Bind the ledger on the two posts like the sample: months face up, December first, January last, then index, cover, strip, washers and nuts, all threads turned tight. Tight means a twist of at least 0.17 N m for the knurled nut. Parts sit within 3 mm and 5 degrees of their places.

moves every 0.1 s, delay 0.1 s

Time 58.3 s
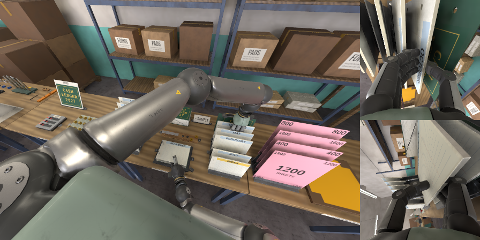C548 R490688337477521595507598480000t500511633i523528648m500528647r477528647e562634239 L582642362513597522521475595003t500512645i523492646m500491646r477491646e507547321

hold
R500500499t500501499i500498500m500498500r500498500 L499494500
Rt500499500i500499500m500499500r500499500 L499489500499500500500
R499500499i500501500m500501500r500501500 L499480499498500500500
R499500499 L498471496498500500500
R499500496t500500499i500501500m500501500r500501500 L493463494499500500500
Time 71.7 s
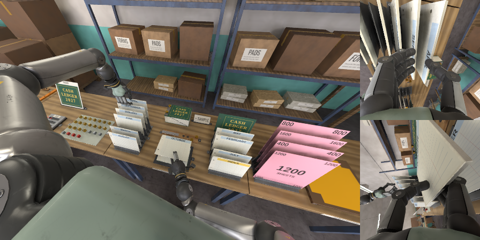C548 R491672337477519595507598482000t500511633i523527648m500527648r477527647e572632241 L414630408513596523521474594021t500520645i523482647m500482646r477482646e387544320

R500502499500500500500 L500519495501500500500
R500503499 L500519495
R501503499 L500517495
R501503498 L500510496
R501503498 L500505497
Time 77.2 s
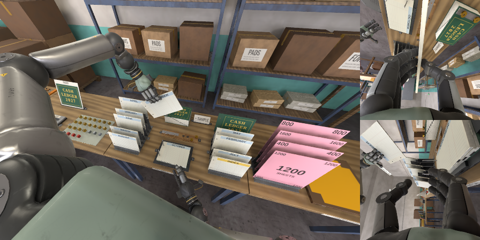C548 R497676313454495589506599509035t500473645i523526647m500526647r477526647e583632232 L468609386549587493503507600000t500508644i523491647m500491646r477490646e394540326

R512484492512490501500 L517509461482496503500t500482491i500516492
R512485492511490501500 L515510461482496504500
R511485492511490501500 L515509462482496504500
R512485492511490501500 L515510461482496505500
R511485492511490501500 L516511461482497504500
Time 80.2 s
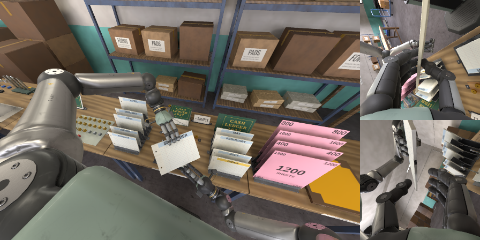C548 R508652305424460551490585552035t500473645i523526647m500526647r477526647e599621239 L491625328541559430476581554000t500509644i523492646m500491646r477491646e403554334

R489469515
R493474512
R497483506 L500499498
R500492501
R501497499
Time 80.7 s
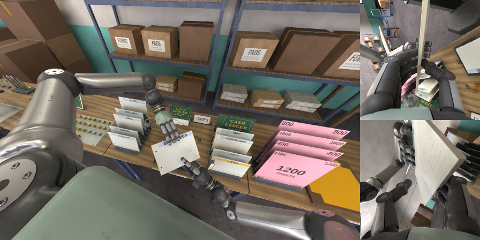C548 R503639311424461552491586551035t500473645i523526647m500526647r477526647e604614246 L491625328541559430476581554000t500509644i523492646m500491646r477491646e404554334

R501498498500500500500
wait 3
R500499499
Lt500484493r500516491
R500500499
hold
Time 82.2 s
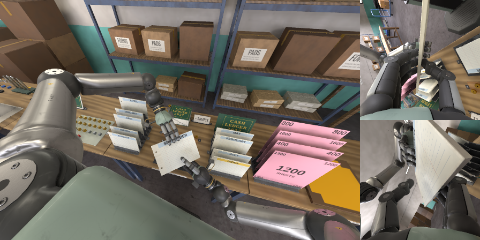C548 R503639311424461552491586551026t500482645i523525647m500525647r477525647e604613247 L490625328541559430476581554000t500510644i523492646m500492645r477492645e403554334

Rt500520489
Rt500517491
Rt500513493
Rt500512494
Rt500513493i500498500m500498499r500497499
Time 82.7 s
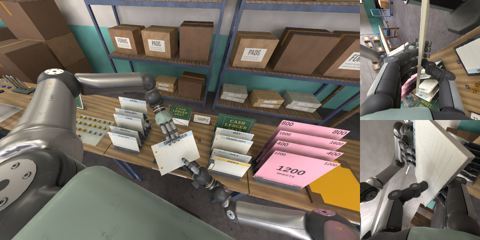C548 R503639311424461552491586551000t500509632i523526647m500526647r477526647e604613247 L490625328541559430476581554000t500510644i523492646m500492645r477492645e403554334

Rt500513493i500496499m500496498r500495498
Rt500514488i500493499m500492498r500491498
Rt500513488i500489497m500487497r500487497
Rt500508492i500485496m500485496r500485496
L501499498t500491497i500509496m500507497r500507497
R501501498 L501500497t500499500i500501500m500500501r500500501
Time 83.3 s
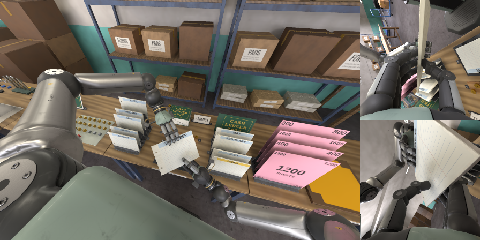C548 R503639311424461552491586551000t500512632i523529647m500529647r477529647e604613247 L490625328541559431475580554000t500510644i523492646m500492645r477492645e403554334

R502502496 L502502496t500501500i500499500m500499500r500499500
R502502495 L503503495
R502503494 Lt500501499i500500499m500499499r500499499
R503505492 L500498499i500499499
R503508493499501500500 L496493504501500500500t500505500i500495500m500495500r500495500
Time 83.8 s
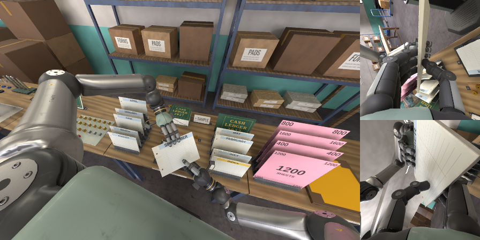C548 R504641310424461552491586550000t500511632i523528647m500528647r477528647e604614246 L491626327541559430476581554005t500512645i523490647m500490646r477491645e404554334

R501510496497503500500 L491489510502500500500t500508500i500491500m500493501r500492501
R498510502494506499500 L484490513506501499500m500493501
R494510510491509499500e493506500 L476496513511502499500t500504500i500495500
R491512515489511499500 L469502512515503498500
R489512516487513499500 L465506511517504498500
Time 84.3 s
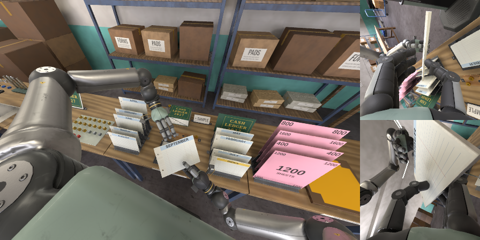C548 R504646311429467562496590543000t500510632i523527647m500527647r477527647e602617243 L484623333541565435477576561018t500519645i523482646m500483646r477483646e399551331

R489511517487513499500 L465508510518504498500m500499500
R489512518486513500500 L465509510518504498500
R490512518486513500500 L466509510518504498500
R490511517487513499500 L466509511518504498500
R489511518487514499500 L465509511519504497500
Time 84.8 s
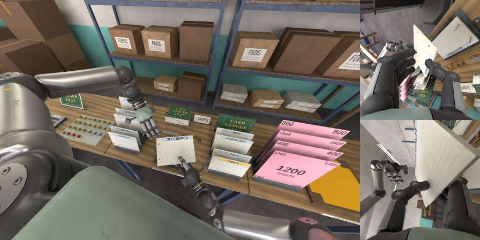C548 R498654322446486583504598520000t500510632i523527647m500527647r477527647e595623242 L465628341540581457485552584020t500520645i523481646m500482647r477483646e385550320

R489511518486514499500 L465509511519503497500
R489512518486513499500 L464509511519503498500
R489512518487512499500e471508507 L465509510518504498500
R491512517488512499500 L465511511518504499500
R493512514490510499500 L464513511518504501500
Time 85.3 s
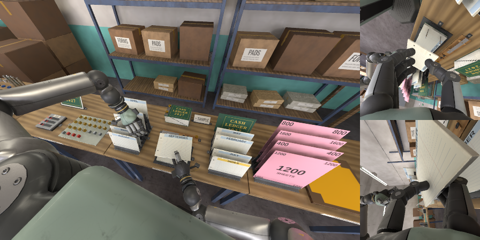C548 R493661333468509594508599493000t500510632i523527647m500527647r477527647e581628243 L446634348543589484494521598020t500520645i523481646m500482647r477483646e372553302

R495513508493506500500 L464515511516504502500e488508474
R498512503497503500500 L466517511514504504500e492508479
R500509500 L475514508510503505500
R501505499 L489506503505501503500
hold
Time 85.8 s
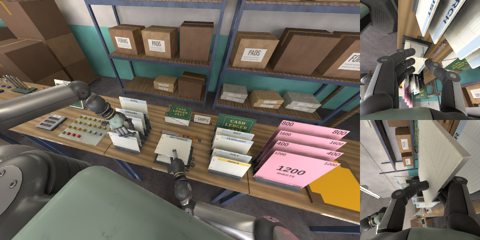C548 R491669338479520596507598482000t500510633i523527647m500527647r477527647e572631244 L428642355538592505501494600020t500520645i523481646m500482647r477483646e366557288

hold
hold
hold
R500501499 L494502500502501501500
R500504499501500501500 L486507504505502503500
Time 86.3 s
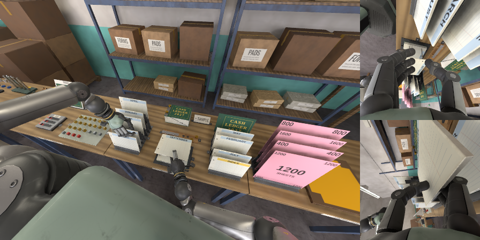C548 R491669338479520596507598481000t500510632i523527647m500527647r477527647e572631244 L427643356538592506501493600020t500520645i523481646m500482647r477483646e366557288

R500505498 L475513508509503506500
R500505498501499501500 L466517511512504508500
R500503498 L462520512514505508500
L464521511513504507500
R500499499 L473517508510503506500e498504491
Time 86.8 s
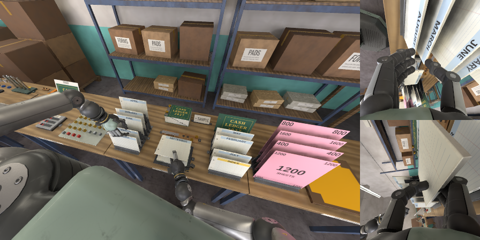C548 R491672338478519596506598482000t500509633i523527647m500527647r477527647e571631243 L412651361529594520509476597020t500520645i523481646m500482647r477483646e364557282

L483513505507502504500
L492507503504501502500
L496504500502500502500
L499501499501500501500
hold
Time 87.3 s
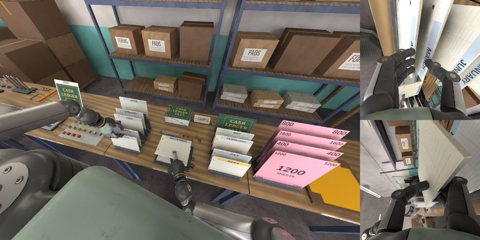C548 R491672338478519596506598482000t500510633i523527647m500527647r477527647e571631243 L403658365523593530515467593020t500520645i523481646m500482647r477483646e363558279

hold
R500500498 L499504497
L498510497
R500501499 L497515496
R501502499 L497519495
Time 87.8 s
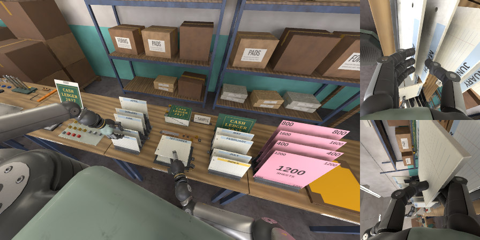C548 R491673338478519596506598482000t500509633i523527647m500527647r477527647e571632243 L402660365523593530515466593020t500520645i523481646m500482647r477483646e363558280

R501503499 L498519495
R501504499 L499516496
R500503498 L500511497
R500502498 L501505497
hold
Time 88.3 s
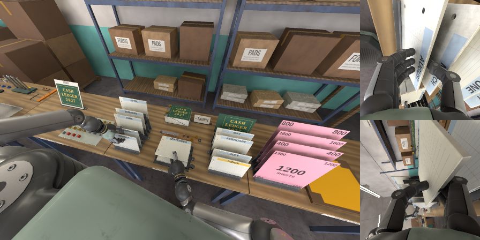C548 R491675338478519596506598482000t500510633i523527647m500527647r477527647e570632242 L401670363523593530515467593020t500520645i523481646m500482647r477483646e364558283

hold
hold
hold
hold
hold
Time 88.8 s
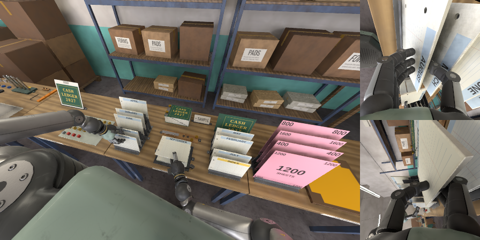C548 R491675338478519596506598482000t500510632i523527647m500527647r477527647e569632242 L401670363523593530515466593020t500520645i523481646m500482647r477483646e364558284

L501498499
hold
hold
hold
R501504499501500500500 Lt500497500i500503500m500503500r500502500
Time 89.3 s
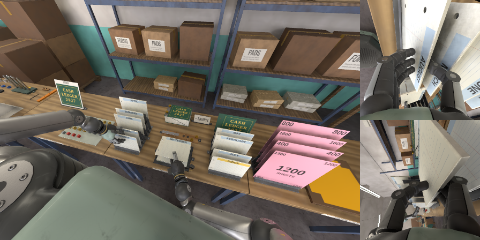C548 R491675338478519596506598482000t500509633i523527647m500527647r477527647e569632242 L401670363523593530515466593020t500520645i523481646m500482647r477483646e364558284

R501509499 L500499499t500495500i500504500m500505500r500504500
R500513498501499500500 Li500504500
R500517498 Lt500495500i500505500m500505500r500504500
R501518498502500501500 Lt500495500i500505500m500505500r500504500
R501515499 Lt500495500m500505500r500504500
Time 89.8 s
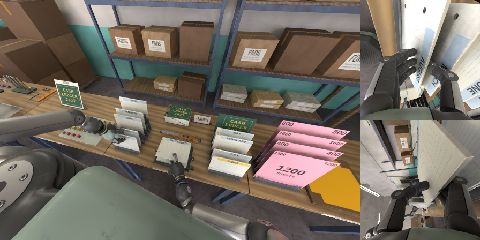C548 R491681338477518596506598483000t500510633i523527647m500527647r477527647e566633241 L401670363523593530515466593011t500515645i523485646m500486647r477486646e364558284

R501508499 Lt500501500i500505500m500500499r500504500
L501498499t500495498i500502499m500503498r500501499
Rt500503496i500496499m500496500r500496500 Lt500485493i500507497m500508496r500506497
Rt500501497i500495499m500494500r500494500 Lt500476487i500511495m500513495r500510495
Rt500500498i500493499m500492500r500492500 Lt500475486i500513494m500514495r500512495
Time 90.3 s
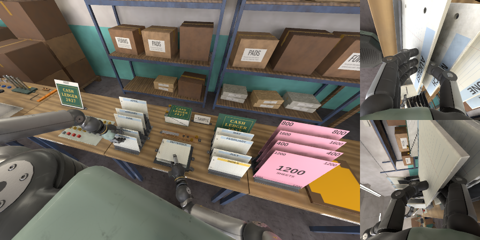C548 R491686338477517596506599484000t500509633i523526647m500527647r477527647e563634241 L401670363523593530515467593006t500513645i523488647m500489646r477488646e365558284

R500500498t500501497i500492498m500490499r500489498 Lt500477487i500513494r500512495
Ri500494499m500493499r500493499 Lt500478488
Rt500502499i500499500m500499500r500499500 L501494501501500500500m500514494
R500500499t500472513i500495498m500494498r500495498 L501489501500500501500
Rt500442515i500491497m500490497r500490497 L502479499498500501500
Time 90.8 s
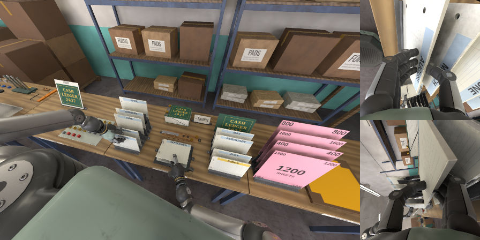C548 R491686338477517596506599484001t500505633i523524647m500524647r477524647e563634241 L401669363523593528515468593004t500511644i523489646m500489646r477489646e365558284

Ri500492497m500491497r500492497 L503471497497500500500
R501500496t500465503i500495501m500495500r500495500 L506463494495500499500
R500499491t500514495i500501502m500501501r500501501 L509460491493500498500
R499499482t500521496i500506503m500506502r500505502 L517460488494500498500m500514494r500513494
R498499473t500516496i500510501m500510501r500510501 L526463486495500497500
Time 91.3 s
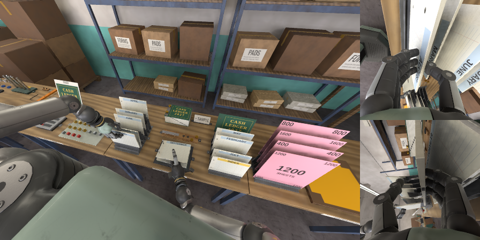C548 R491686336477516596506599485043t500456649i523517646m500517646r477517646e563634239 L403654361523595520515476596002t500509643i523490646m500489646r477489646e364556281

R498498467i500509500m500510501 L533468487497500497500
R498499466i500507499m500506500r500505500 L535474488498500497500t500483491i500512495m500515494r500514494
R498499471m500501500e502504490 L528482491499500497500
R499499479i500501499m500499499 L517490494
R499499490i500498499 L507495497
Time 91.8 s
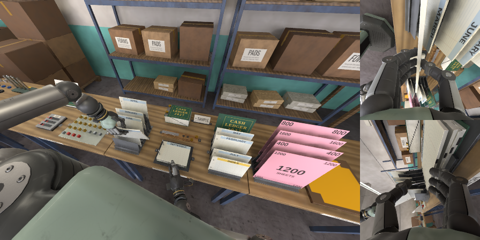C548 R489686321477516596505599485037t500472645i523528647m500527647r477526647e565636233 L418639355528595515514480597000t500507642i523489646m500489646r477489646e363556281

Ri500497500 L502498499500500499500
R500499499
Lt500484492i500514494m500515493
hold
hold
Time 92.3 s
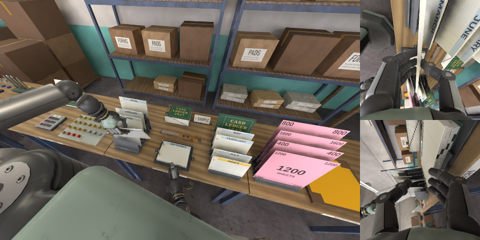C548 R489686318477516596505599485036t500472645i523526647m500526647r477526647e566636231 L420638355529594515514480597000t500507642i523490646m500490646r477489646e364556281

L501498498
R502500499
hold
R501499499
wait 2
R502497497502499500500 L508495497499499498500
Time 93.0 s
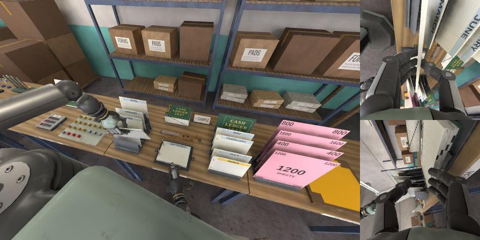C548 R489686319477516596505599485036t500472645i523526647m500526647r477526647e566636231 L420638355529594515514480597000t500507642i523490646m500490646r477489646e364556281

R504495496503497500500 L517492494497499496500
R508492494506494500500 L529487491494498494500
R511489492508492500500 L539483489492497492500
R513487492510491501500 L546480488492496490500t500485492m500516492
R512486492510491501500 L548480487491496490500
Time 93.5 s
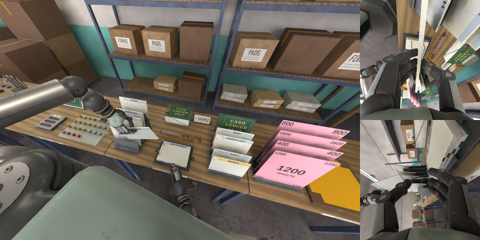C548 R493682316468507594506600495036t500472645i523526647m500526647r477526647e572635232 L435632351539592507508489599000t500508642i523490646m500490646r477489646e365555285

R512486491510490500500 L547480486490496490500
R511485491511490500500 L545482487489495491500
R512485492511490501500 L539487488487495494500
R512486492511490501500 L533492488485496497500
R512486492511490501500 L528496488484496500500
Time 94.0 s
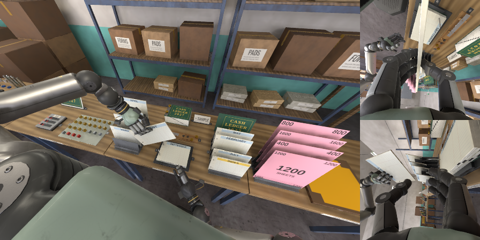C548 R498674312451489586505599515036t500472645i523526647m500526647r477526647e583631234 L458624345551586492499510600000t500508642i523490646m500490646r477490646e369553296

R512486492510490500500e515494499 L524499488483496502500
R512485492510490500500 L523500488482496502500
R513485491511490501500 L523500488482496502500t500485493r500514493e519494528
R512486492511491501500 L523500488482497502500
R511486492510491501500 L523499489482497503500
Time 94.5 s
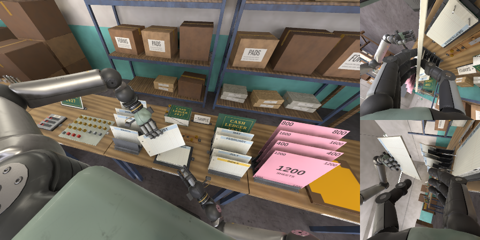C548 R504666307436473572499594534036t500472645i523526647m500526647r477526647e591628235 L471624338550581468491541591000t500508642i523490646m500490646r477490646e378551311

R511486492510490501500e510495502 L523501488482496503500
R512486492511490500500e510495499 L523501488482496502500
R511486493510491500500e508496500 L523501487482496502500
R509488494508492501500e505496503 L523500488482496503500
R507491495506495501500 L521500489483496503500
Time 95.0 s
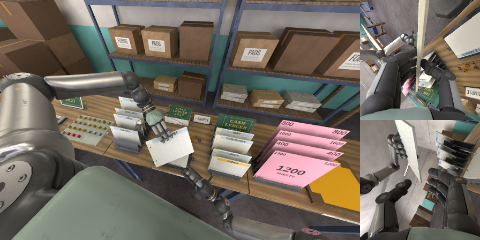C548 R509659303425461554491586550036t500472645i523526647m500526647r477526647e596624236 L484625331549568446482569570000t500508643i523491646m500490646r477490645e389551324

R503495496504497500500 L518500490486497502500
R501497498 L512500492491498501500
L506499495495499500500
R500499498 L503499497
L501499498t500486494m500516492
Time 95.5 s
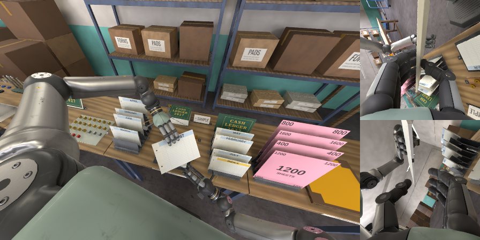C548 R510657302423459549489584553036t500472645i523526647m500526647r477526647e597623237 L491625328549558435477580555000t500508643i523491646m500490646r477490645e397554329

hold
hold
R497491503500501500500
R493482507499501500500
R490472513499501500500
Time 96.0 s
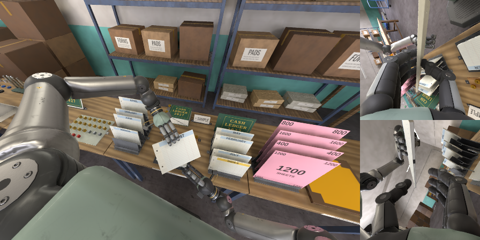C548 R509654304424459550490584553036t500472645i523526647m500526647r477526647e598623238 L491625328549558435477580555000t500509643i523491646m500491646r477491645e397554330

R488466517499502500500
R490468516
R494475512500500500500
R498484506
R500492501
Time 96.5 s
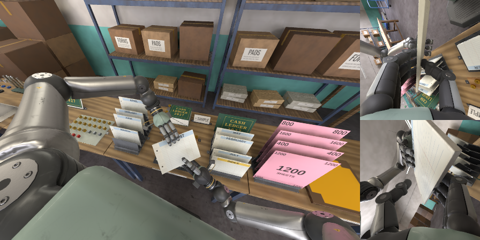C548 R504639312425460552490585552036t500472645i523526647m500526647r477526647e603615245 L491625328549558435477580555000t500509643i523491646m500491646r477491645e397554329

hold
hold
hold
Rt500513501i500499500m500499500r500498500
Rt500523493
Rt500524491
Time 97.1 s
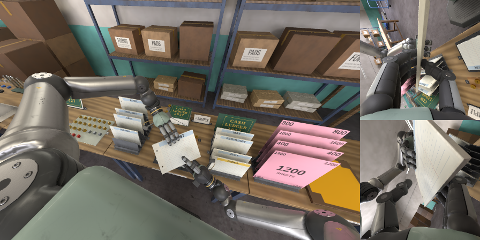C548 R504638312425460552490585552032t500477645i523526647m500526647r477526647e604614246 L491625328550558435477580555000t500509643i523491646m500491646r477491645e397554329

Rt500524488i500499500
Rt500520489
Rt500517491
Rt500514492
Rt500511494r500500499
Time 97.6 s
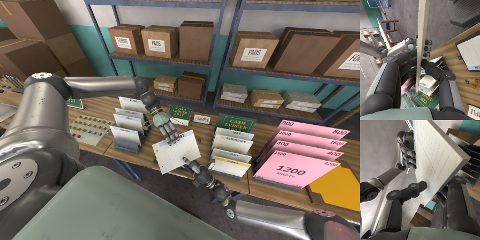C548 R504639312425460552490585552001t500507632i523525647m500525647r477525647e604614246 L491625328549558435477580555000t500509643i523491646m500491646r477491645e397554329

Rt500513494m500499500r500499499
Rt500511497i500498500m500496500r500497498
Rt500512494i500495499m500494499r500493498
R501499498t500514487i500490498m500489498r500489497
Rt500509492i500486497m500485497r500485497 L501499498t500489495i500510495m500512494r500509496
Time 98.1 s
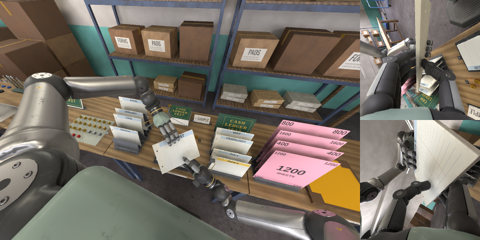C548 R504638312425460552490585552000t500513632i523530648m500530648r477530647e604614246 L491625328549558435477580555000t500509643i523491646m500491646r477491645e397554329

R501500498t500503495 Lt500496498i500503498m500504498r500503498
R501501497 L502501497t500501500i500499500m500499500r500499500
R501502495 L502503495
R502503494 L502503494t500501500i500499500m500499500r500499500
R503505493 L501500497t500501500r500499500
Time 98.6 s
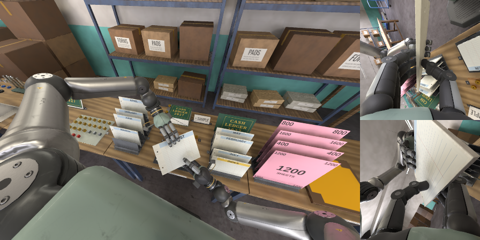C548 R505640311425460552491585552000t500509632i523526648m500526648r477526647e604614246 L491626327549558435477581555004t500511644i523489646m500489646r477490645e397555329

R503507492 L500496501t500503500i500497500m500497500r500497500
R501508495498502500500 L501490506501500501500t500507500i500494500m500494500r500494500
R499510499496504500500 L505486509503501501500t500508501m500494500r500494501
R496511505493507500500 L517487507508504501500t500506501m500495500
R493512511489510500500 L528490503512506502500r500497501e524487515
